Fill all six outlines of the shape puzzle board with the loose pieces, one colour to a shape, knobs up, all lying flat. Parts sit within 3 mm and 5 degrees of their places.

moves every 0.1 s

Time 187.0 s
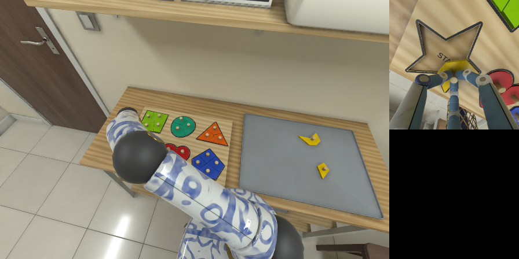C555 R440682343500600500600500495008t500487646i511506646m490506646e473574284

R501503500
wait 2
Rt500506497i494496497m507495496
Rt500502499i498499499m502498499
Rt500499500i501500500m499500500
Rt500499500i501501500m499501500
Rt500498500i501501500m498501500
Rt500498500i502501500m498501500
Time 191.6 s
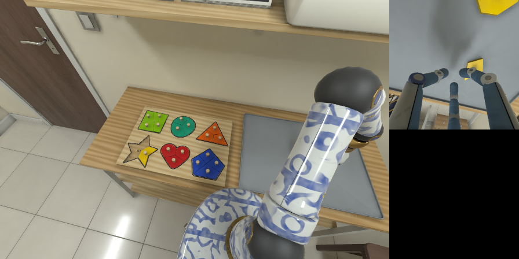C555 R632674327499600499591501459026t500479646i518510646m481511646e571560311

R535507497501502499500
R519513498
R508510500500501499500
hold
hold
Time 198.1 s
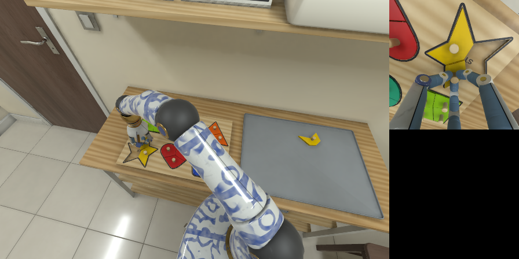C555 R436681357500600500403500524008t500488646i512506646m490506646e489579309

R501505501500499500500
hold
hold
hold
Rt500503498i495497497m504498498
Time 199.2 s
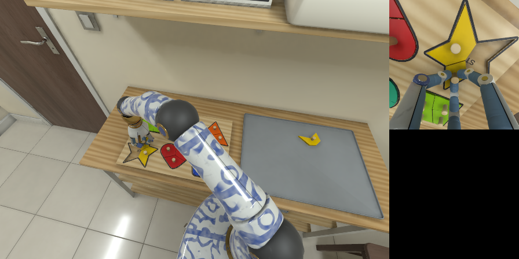C555 R436683358500600500403500523015t500485646i514508646m487507646e488580310

Rm498501500
R500494500t500496500i503502500m496502500
R501483500t500495500m496502500
R510477500500502500500i503502500
R523479500500505500500t500498501
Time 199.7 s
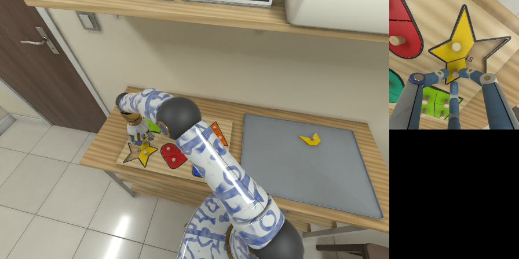C555 R438677358500600500403500524024t500479646i517509646m483510646e490576309

R539486501500507500500
R552494501500509500500m499501500
R560498502500511500500
R563499502499511499500
R563500502499511499500
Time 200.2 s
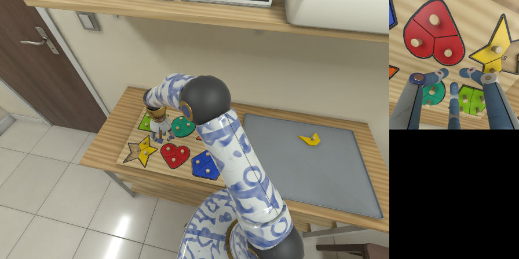C555 R465674359500600501409499540026t500479647i518510646m482511646e505561308

R562500502500512500500
R562499502500512500500
R563499501499511499500
R563500501499511499500
R563500502500511499500e524491499
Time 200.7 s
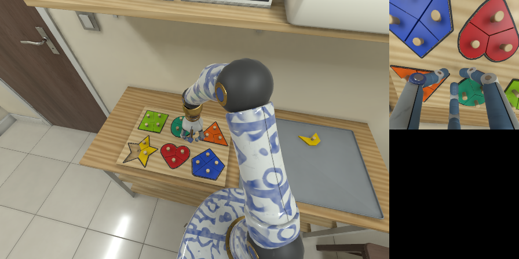C555 R499674360500600500419499559026t500479647i518510646m482511646e521552307

R563499502500511500500e524492499
R562500502500511500500e526494501
R563500502499512499500
R562500502499512499500
R562499502500511500500
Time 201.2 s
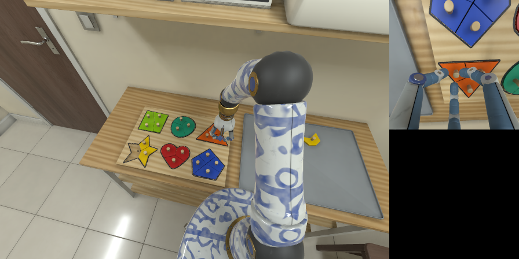C555 R532674361500600500433500575026t500479647i518510646m482511646e535550308

R562499502500511500500
R562500502500511499500
R562500502500511499500
R563500501500512500500
R563500502500512500500
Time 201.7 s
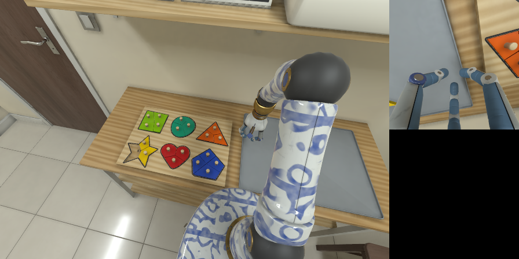C555 R566674362499600500450500587026t500479647i518510646m482511646e551551309

R562500502500511499500
R562500502500511499500
R563500502501511499500
R563500503501511500500
R562500502500511500500
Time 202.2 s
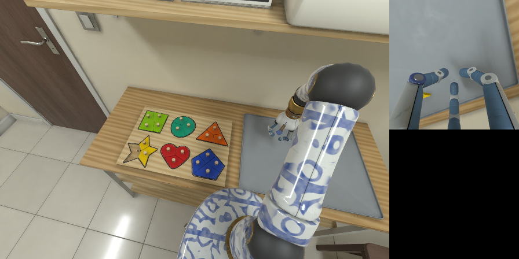C555 R596674363500600500467500594026t500479647i518510646m482511646e567558311

R562500502500512499500
R562500502500512499500
R562500502501511499500
R559500502501510499500
R554500502501510500500
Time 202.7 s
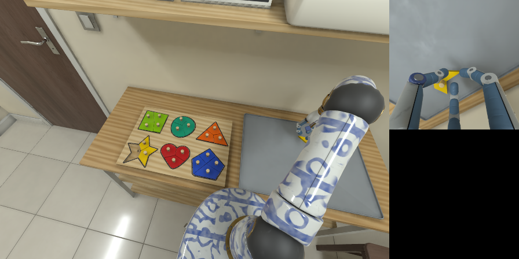C555 R632674365500600500490500599026t500479647i518510646m482511646e583572313

R542504502500508500500
R526512501500504499500
R511513501501502499500
R503506501501501499500
hold
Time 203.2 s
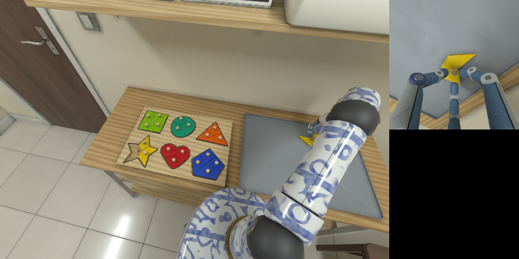C555 R645678365500600500498500600026t500479647i518510646m482511646e591583314

hold
hold
R500506500
R500513500t500502500i499500500m501499500
R500515500t500503499i497499499m503498499
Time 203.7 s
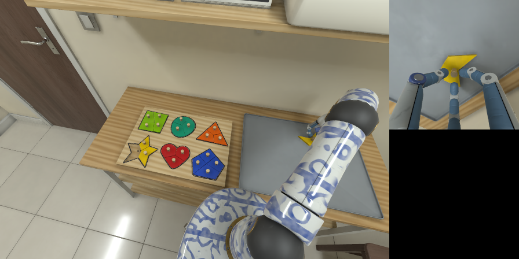C555 R645680365500600500498500600026t500479647i518510646m482511646e591584314

R500513500t500502500i499500500m501499500
R499508499t500505500i497498500m503498500e498505504
Rm503498501
R500500500t500505500i497498501
Rt500505500i497498500m504498500
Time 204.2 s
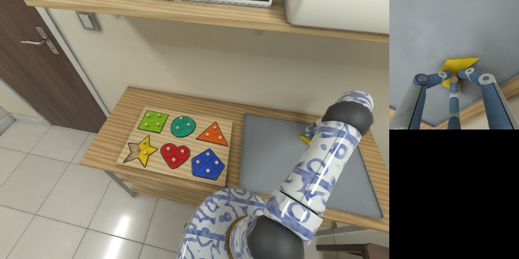C555 R645684365500600500498500600016t500485647i515508646m485508647e591586315

Rt500505500i496498500m505497500
Rt500505500i495498500
Rt500501499i499500499m501499499
Rt500504498i495497497m505497497
Rt500507496i491495494m510495494
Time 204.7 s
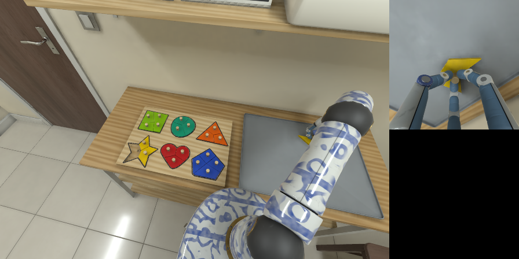C555 R645684365500600500498500600010t500489647i512507646m488507647e591586315

R500497500t500508496i489493494m512494493
R500487500m511494494
R498476500i490494495
R489470499500498500500
R478471498500496500500
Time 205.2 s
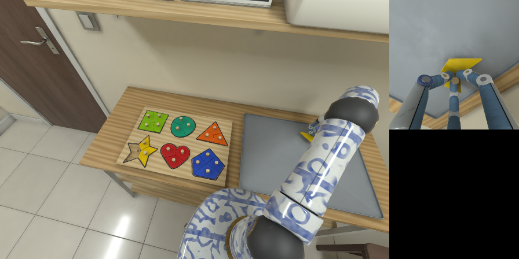C555 R643676365500600500497500600008t500490646i512506646m489506646e588580314

R461481497500493500500
R447492495499490500500
R438498495499489500500
R436499495499489501500
R436499494499488501500
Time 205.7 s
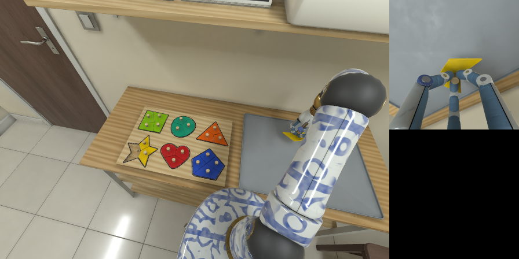C555 R619671363501600501482500598008t500490646i512506646m489506646e573561311

R436500495500488501500
R437500495500489501500
R437500495499489500500
R437499495499488500500
R437499495499488501500
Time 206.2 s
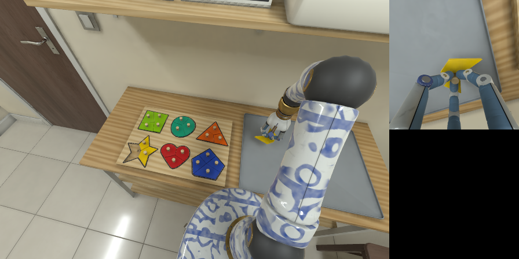C555 R582671360501600500459500591008t500490646i512506646m489506646e557551307

R437500495500489501500
R436500495500489501500
R436499495500488500500
R437499494499488500500
R437500494499489501500e470497497
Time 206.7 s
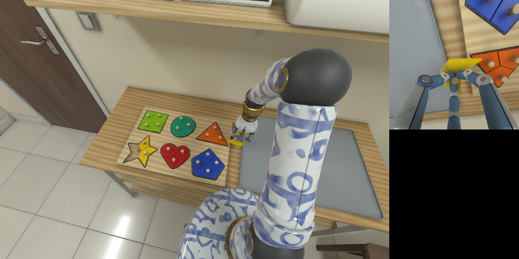C555 R551671357501600501442500582008t500490646i512506646m489506646e542546304

R437500495500489501500
R436500495500488500500
R436500495500488500500
R437500496500489501500
R437500495500489501500
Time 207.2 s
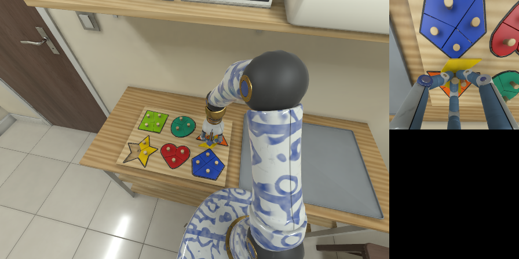C555 R516671354501600500426500567008t500490646i512506646m489506646e527547302

R437500495500488501500
R437500495500488500500
R437500495500488500500
R437500496500489501500
R436500496500489501500
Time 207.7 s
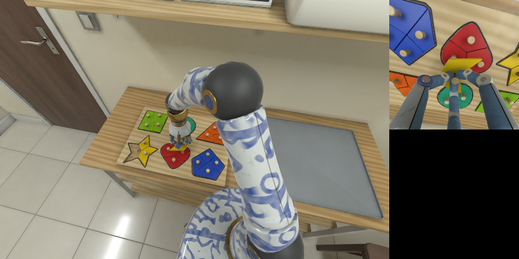C555 R479671351501600500413500548008t500490646i512506646m489506646e512552303

R436500495500488501500
R436500495500488501500
R437499495500488501500
R437500495500489500500
R438501495501489500500m511496494
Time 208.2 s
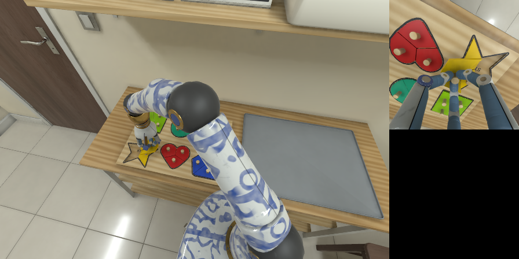C555 R448671349500600499405501530008t500490646i512506646m489506646e496564304

R445503496501490501500
R457507497500492501500
R474513498500495501500
R488516499
R497511500
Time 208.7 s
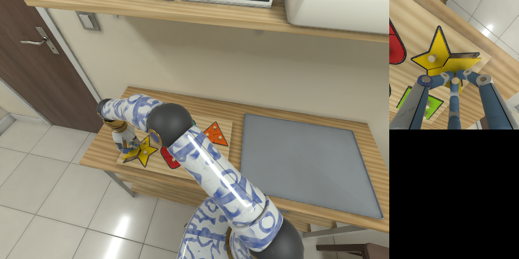C555 R426676347501600500401501517008t500490646i512506646m489507646e485577304

hold
hold
hold
hold
R501505500500499500500
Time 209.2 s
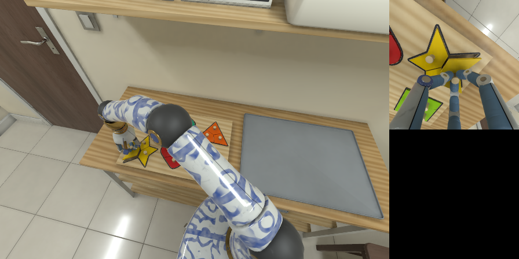C555 R425677347500600500401500517008t500490646i512506646m489507646e485578305

R502510500
R501511500
R500509500
R500507500
R501505500
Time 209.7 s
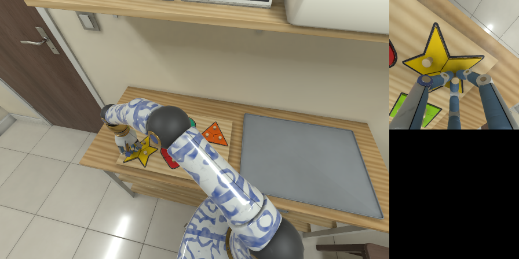C555 R426682347500600500401500516008t500490646i512506646m489507646e484580305

Ri489495494m510495495
hold
R500500500
hold
Rt500505497i492496496m508496496
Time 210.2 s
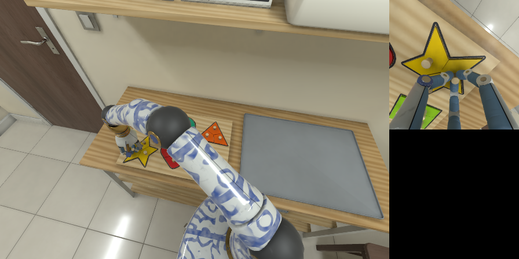C555 R426683347500600500401500516009t500490646i512507646m488507646e484581306

Rt500502499i497499499m503499499
R500500500t500499500i501500500m499500500
Rt500499500i501501500m499501500
Rt500498500i501501500m498501500
Rt500498500i502501500m498501500
Rt500496500i503502500m497502500
Rt500497500
Ri500500499
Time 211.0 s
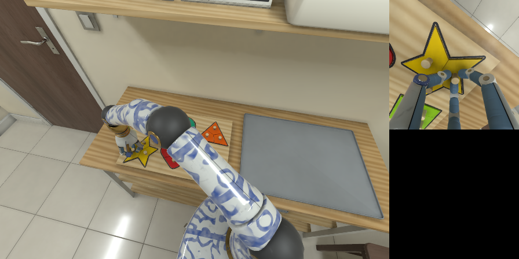C555 R426683347500600500401500516018t500485646i515509646m485509646e484581306

Ri499499500
R500498500t500496500i501500500m498501500
R500488500t500490500i507504500m493504500
R501475499t500485500i512507500m488507500
R506461494t500483500i515509500m485509500e508472488
R510451489t500487500i512507501
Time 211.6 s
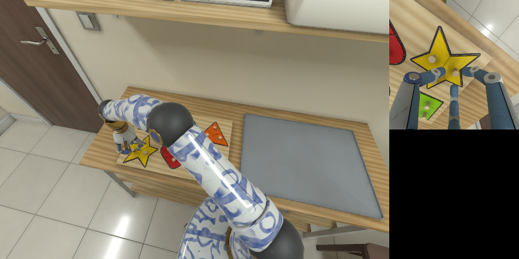C555 R427673346500600500401500516044t500470646i525514646m474515646e486574303

R518448482
R524453478
R524463477m499500500
R520474480
R512486488
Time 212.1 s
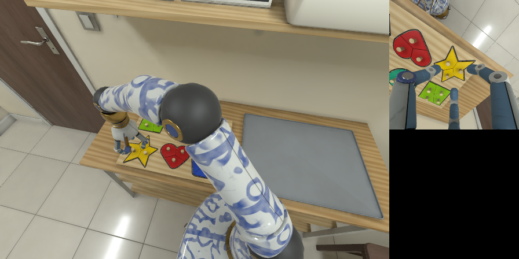C555 R437651336499600501401499516059t500462646i532518647m468519646e497553293

hold
hold
hold
hold
hold
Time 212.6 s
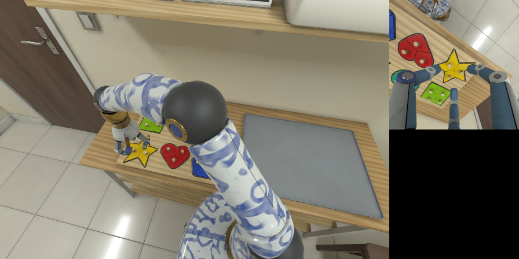C555 R438650335500600500401500516059t500462646i532518647m467519646e498552292

hold
hold
hold
hold
hold
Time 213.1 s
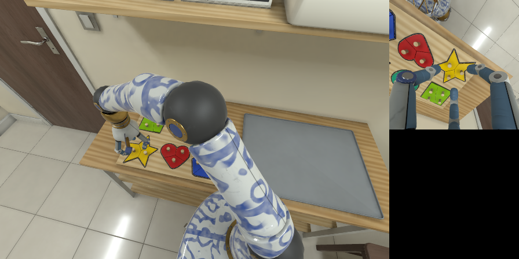C555 R438650335500600500401500516059t500462646i532518647m467519646e498552292

done
